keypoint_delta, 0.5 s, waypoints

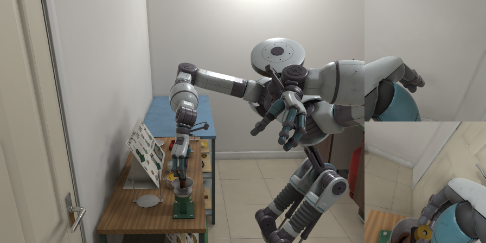R -22 679 1245, 0 100 2, -39 2 -92, 22, tips 22 38 153, 33 81 154, 9 79 154. L 237 342 824, -66 66 -35, -34 15 93, 119, tips 21 14 152, 30 -130 154, 6 -130 154. Base. Camera 1683, -1 33 94, 100 3 0

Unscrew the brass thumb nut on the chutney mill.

R500499500481501485525499509t501521493i499490497m500491496 L501500500 B500500500
